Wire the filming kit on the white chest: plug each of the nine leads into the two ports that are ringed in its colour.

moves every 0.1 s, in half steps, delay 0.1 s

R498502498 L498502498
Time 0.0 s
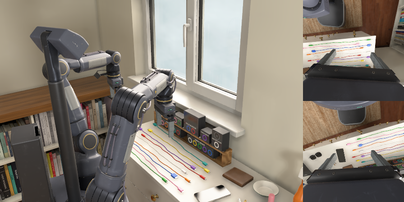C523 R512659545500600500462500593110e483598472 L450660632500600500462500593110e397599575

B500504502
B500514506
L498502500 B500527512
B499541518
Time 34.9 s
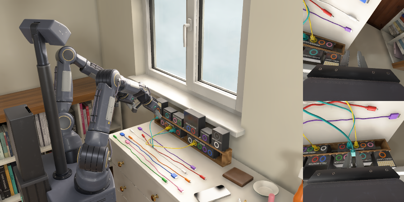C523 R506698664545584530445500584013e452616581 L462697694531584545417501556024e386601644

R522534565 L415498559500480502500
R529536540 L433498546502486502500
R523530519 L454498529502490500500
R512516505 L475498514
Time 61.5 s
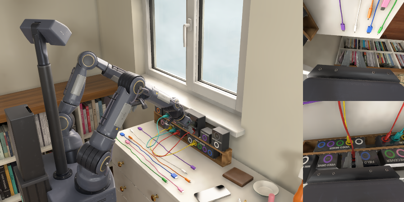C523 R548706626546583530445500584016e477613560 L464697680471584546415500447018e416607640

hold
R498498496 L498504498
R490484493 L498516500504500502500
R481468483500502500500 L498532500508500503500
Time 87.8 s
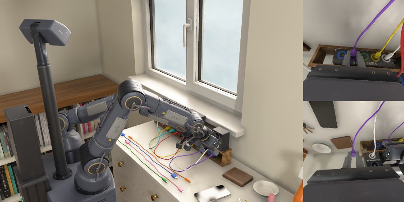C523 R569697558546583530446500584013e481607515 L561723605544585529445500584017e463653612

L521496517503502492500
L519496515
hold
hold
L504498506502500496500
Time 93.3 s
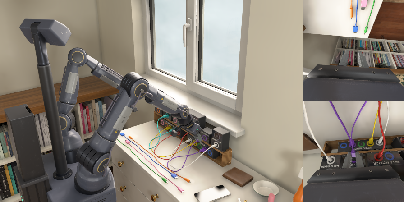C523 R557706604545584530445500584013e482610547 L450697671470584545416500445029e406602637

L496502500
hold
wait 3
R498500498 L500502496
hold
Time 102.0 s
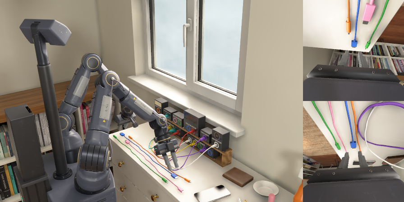C523 R522721564529584454584501554029e449619585 L450721671470584545417500444029e422609639

hold
hold
R496516498500498498500 L498514498
R494530496500496498500 L498528498
R496538496500494500500 L498536500
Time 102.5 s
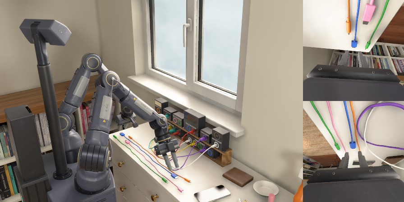C523 R521723564530584454584500554029e449620586 L450723671470584545417500444029e424611639

R498536496 L500536500
R498532496 L500534498502502500500
R498526498 L498530498
R498516500 L498518498
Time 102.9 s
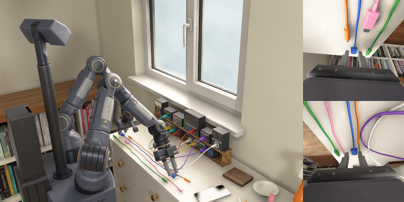C523 R521730563530584455583501556029e451624589 L450730671470584546417500445029e430614639

hold
hold
R500508498500500500471 L500504498498500500471
hold
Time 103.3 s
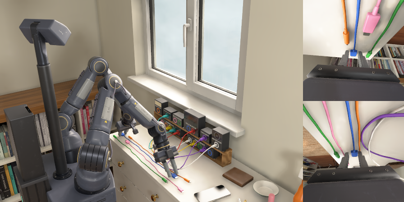C523 R521730563531583455583500556028e451624590 L450731671470583546416500445029e430615639

L500504498500500498500
R496508496
R496508496500500504500
hold
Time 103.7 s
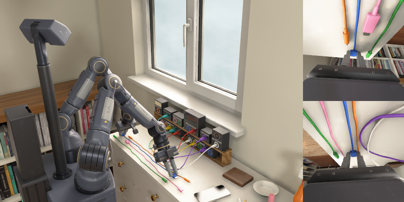C523 R522730564532583455583499556020e451624590 L450731671470584546416500445020e430614639

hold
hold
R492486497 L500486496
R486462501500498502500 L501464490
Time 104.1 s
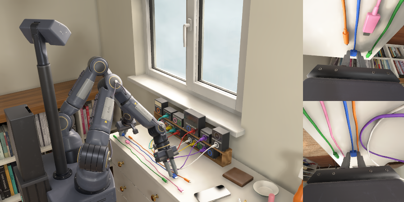C523 R522730564532584455583499556020e450623589 L450731671470584546417500445020e429614639

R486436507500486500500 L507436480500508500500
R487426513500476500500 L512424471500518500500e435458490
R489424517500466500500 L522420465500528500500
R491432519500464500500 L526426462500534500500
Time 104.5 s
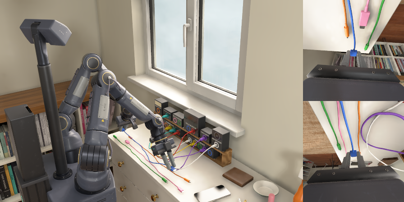C523 R519717566536584459575500566020e441612579 L452717667475584548412501452021e417606636

R491436519500462500500 L530428462500536500500
R491440519500462500500 L530430462500534500500
R495442518500462500500 L534438462502534500500
R499446520498462500500 L540446463502534500500
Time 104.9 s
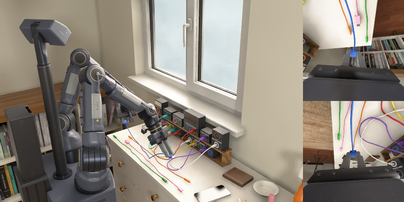C523 R517703570546584471554500584020e434603564 L458701659488584553403501476020e407601633

R509458521500462498500 L548460465500534500500
R521470523500462498500 L558472464500534500500
R538486524500462500500 L568486464500534500500
R550498525500462500500 L574498465500536500500
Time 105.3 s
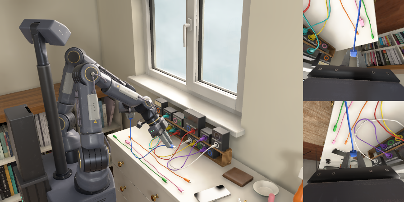C523 R520694575552584485528500596020e436599553 L469693651501584555400500502020e407600631

R556506525500462500500 L578504467500536500500
R560510526500462500500 L580506467500536500500
R562512526502462500500 L580506465500534498500
R562512526502462500500 L580506465500534498500
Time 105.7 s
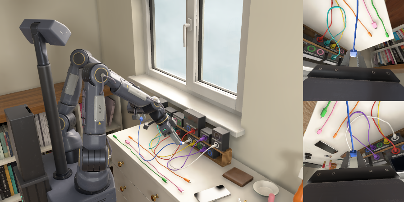C523 R533695581554584499501501600020e450598550 L487694644515584552404500528020e415603630

R558510524502462500500 L580506465500534500500
R558512526500462500500 L580508465500536500500
R560512526500462498500 L578508465500536498500
R558512526502462498500 L578506465500534498500
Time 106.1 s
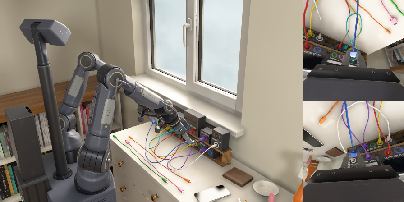C523 R546698587552584514473500596020e465601544 L504695637528584547414500551020e424607628

R558514524502462500500 L578506467500534498500
R556522523500464500500 L578508469500534500500
R541546519500474500500 L577514477500534500500
R525568514 L577520485500534498500e541538521
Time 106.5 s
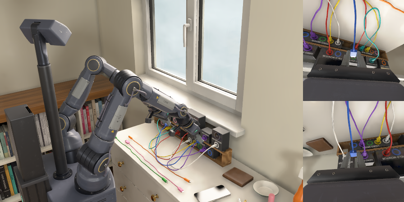C523 R558701592547584528449500586020e481608539 L521696630538584538429500571020e433613629

R515578511500496500500 L574528497500530498500e544544523
R511576509 L567536508500522498500
R508566505 L549538511500514500500
R504548504 L527530512
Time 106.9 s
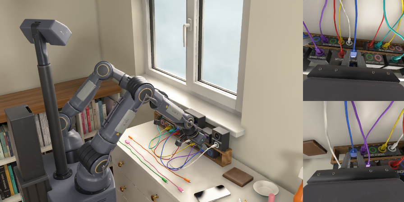C523 R562717594545584530446500584020e490615544 L537703630545584530445500583020e442623632

R500528502 L510518507
hold
hold
hold
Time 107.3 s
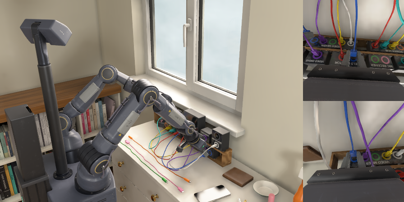C523 R563722595545584530446500584020e492617546 L540706632546584530446500584020e444625632

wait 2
L496500500
R496500502
L496500502
hold
L496502500
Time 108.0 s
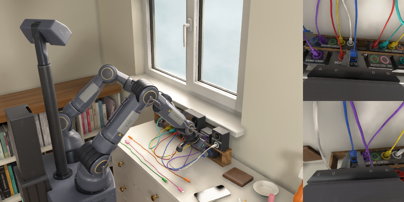C523 R563722595545584530446500584020e491617546 L539706632545584530446500584020e444624632

hold
R500500500 L500502502
R506500504 L504502506
R512502507 L508502507
R513502509 L510500507
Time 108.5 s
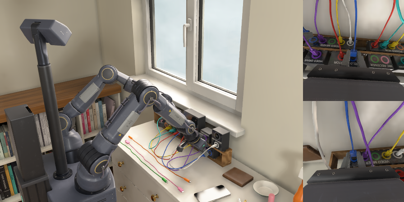C523 R564722596545584529446500584020e492618546 L541706633545584530445500584020e444625633

R510500507502500498500 L510500507500500498500
R508498507 L510498507
R513498509 L513498511502500496500
R517496511502500496500 L517496513
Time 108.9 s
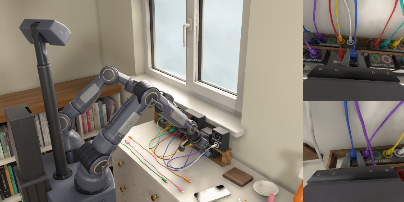C523 R566722597545584530446499584020e494620547 L542706633545584529445500584020e445627633

R519496511 L521496517502500494500
R523494515504500494500 L525494518503500492500
R523494515 L527494518
L525496518
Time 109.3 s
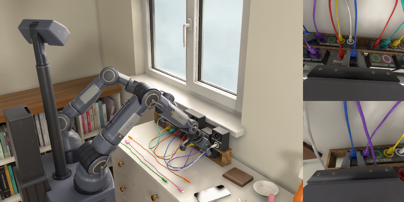C523 R567722597545584530445500584020e495621547 L543706634545584529445500584020e446628633

R517494511503500492500
hold
hold
R506498504504500496500 L506500506502500494500
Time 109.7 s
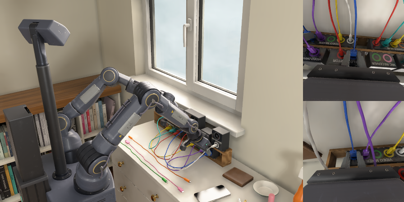C523 R567722597545584529445500584020e495621547 L543706634545585529445500584020e447628633

R496500498502500498500 L496502498502500496500
R494500496 L492502497
hold
hold
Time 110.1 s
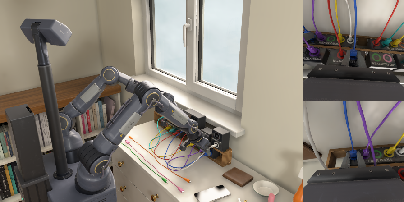C523 R567722597546584530445500584020e494619547 L543706634546584530446500584020e446626633

L496500498 B500500500
hold
hold
hold
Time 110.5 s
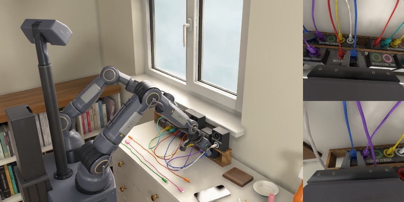C523 R567722597546584530445500584020e494619547 L543706634546584530445500584020e446626633

R496500498500500500510 L496500500500500500510
R496500498500500500507 L496500498500500500507
hold
hold
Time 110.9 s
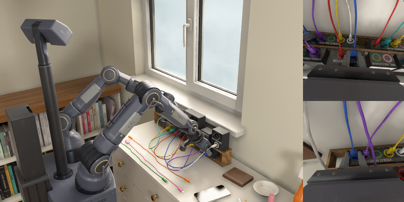C523 R567722597546584530446499584030e494619547 L543706634545584529445500584027e446627633

R496500500 L496498500
R490488495 L488488495
R479468487 L475472490500498498493
R469440482500500498500 L457466493500488498500
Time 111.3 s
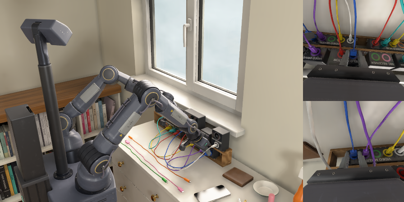C523 R565719596545584530445499584027e492617545 L541703633546584530445500584020e443624633

R463420478502500496493 L440472506500474500500
R462414472504508494500 L431482516500464500500
R464422466504516494500 L433490520500462500500
R472442466502526494500 L433492522500462500500
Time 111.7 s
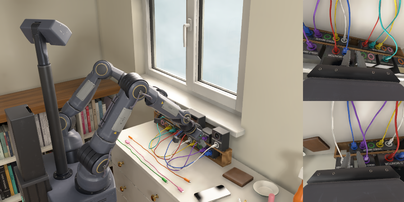C523 R558702590550581529450500587020e478605539 L528698635538584539428501569020e437616629

R482468467502534496500 L431492522500460500500
R488486469502538496500 L433494524500460500500
R488492467500540496500 L433498524500462502500
R484496467500540496500 L433502524500462502500
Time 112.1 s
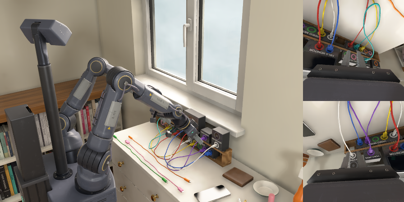C523 R555697583559579516474500597020e465602547 L514697640526584548411501546020e431611627

R482500467500538496500 L433506526500462500500
R484504467498538496500 L435508526500462500500
R482506467498540496500 L433508526500460500500e484490507
R482508467498540496500 L435510526500460500500
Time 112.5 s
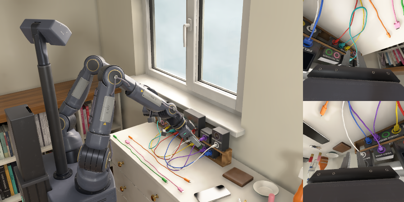C523 R552697577562578500499501600020e458603557 L502698645513584553403501523020e429609627

R480508467498540496500 L434510528500460500500
R480510467498538496500 L433510526500462500500
R478508467498538496500 L433508524500462500500
R478508467498538496500 L433508524500462502500
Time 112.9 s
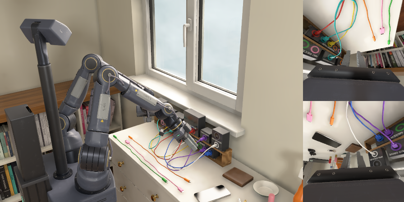C523 R548698570562576481527501596020e450607571 L488699651498584554400501494020e426608628

R478508467498538496500 L435508524500462502500
R478510467498540496500 L435510524500460500500
R478508467500540496500 L435510524500460500500
R478508467500538498500 L433518524500462500500
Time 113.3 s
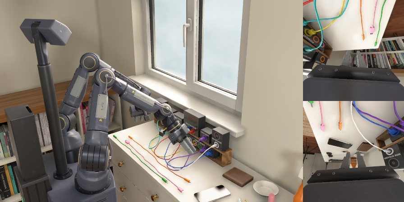C523 R543700562555574461557501582020e444616582 L473701657480584551407501462020e422606630

R478508467498538498500 L437528522500464500500
R476516467498538496500 L453556515500472500500
R478526469498536496500 L474586508500484500500
R482556475498528496500 L490584503
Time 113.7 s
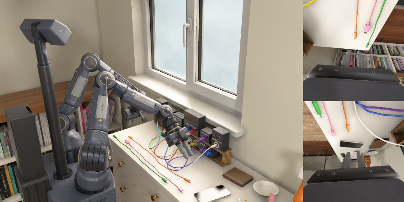C523 R538703556544572446577500564020e445622589 L463713660470584545417501444020e426609632

R491588487498516496500 L498562498e532524506
R494586494498506498500 L498534498500500500500
R496566496498502500500 L498514498
R498536498
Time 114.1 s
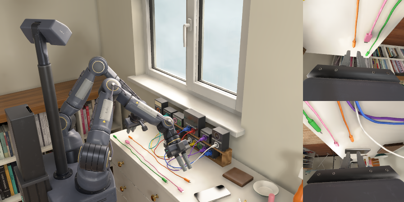C523 R537719554540570442582500557020e449634597 L463721660469584545417500444020e431613633

hold
hold
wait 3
L500502498
L502502498
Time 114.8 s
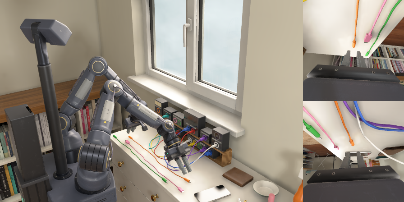C523 R537721554540571442582500557020e450635598 L463721660470584545417500444020e431613632

R500502498
hold
hold
R498510498500494498500 L498514498
R496522498500486498500 L498528498
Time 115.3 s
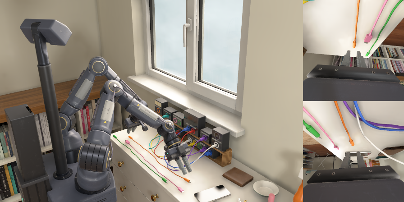C523 R537721554541571442582500558020e450635598 L463721660470584545417500444020e432613632

R494534498500482500500 L498534500
R494538498500484500500 L498536500
R496536498 L498534498
R498532498 L498530498
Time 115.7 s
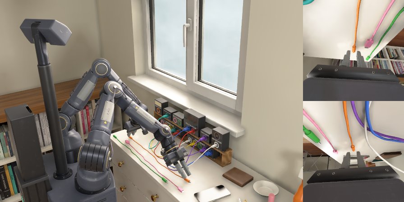C523 R536727554547570447575500566020e450639600 L463728660470584545417500444020e436617632

R498520500 L498518500
R498508500 L498506500
R498504500502498500480 L498504500500500500480
hold
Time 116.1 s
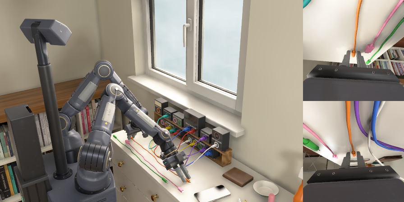C523 R536730554548570447575500567020e450640601 L463731660470584545417500444020e438618632

hold
hold
hold
R502504502500500500500
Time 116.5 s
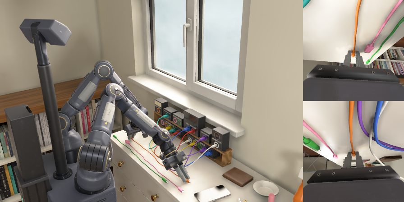C523 R536730553548570447574500567011e450640600 L463731660469584545417500444011e438618632

hold
hold
hold
L498492498
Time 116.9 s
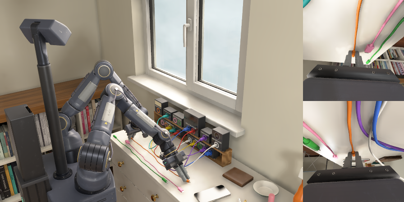C523 R536730554548570447574500567010e450640601 L463731660469584545417500444010e438618632

L500476494500502500500
L499454490500506500500
L501440488500510500500
L503440488500516500500
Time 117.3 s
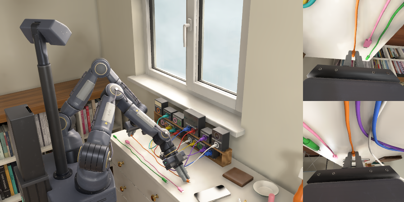C523 R536730554548570447574500567010e450640601 L463722659471584546415500447010e432613631

L505446492500522500500
L508450494500526500500
L506456494502526500500
Re509480487 L504472494502516500500
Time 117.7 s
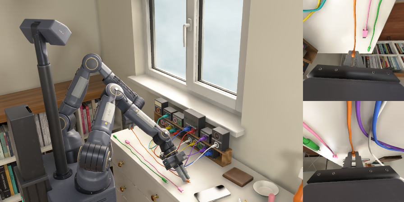C523 R536730554548570447574500567010e450640601 L465711657480584551407500463010e422606630

Re517470481 L502490498500506500500
Re519468477 L500500500
R500502500e519470477
R496488500e507464476 L500488496500508500500
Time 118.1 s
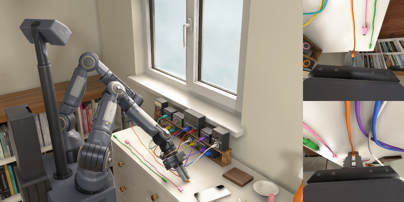C523 R536730554548570447574500567010e454636597 L465710657482584551406500466010e421606630

R492468502e488456475 L504466494500518500500
R481442513500496500500e460444468 L505454492500526500500
R470422526500488500500e435432458 L506454494502528500500
R460412539500480500500e419426449 L506458498502528500500
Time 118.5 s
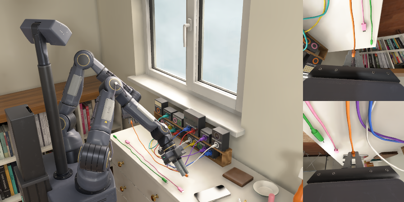C523 R533719557550571450571500570010e447625591 L466701656490584554402500482010e413602630

R457414547500474500500 L506462504500528500500
R455420553500474500500 L507470512500526500500
R453422557500472500500 L507478518500526500500
R450432563500472500500e433452424 L506486526500528500500
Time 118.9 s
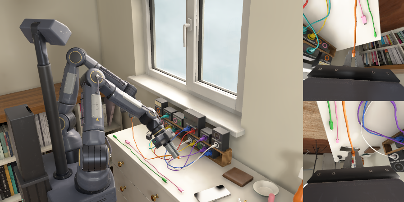C523 R523701569559571461556500583011e429612578 L468694658501584555400500502010e405600632

R446446571498470500500e444462429 L504492534500528500500
R443462582498470498500 L505498542500528500500
R441482586500472498500 L505504546500526498500
R440494592502472500500 L505506548502526498500
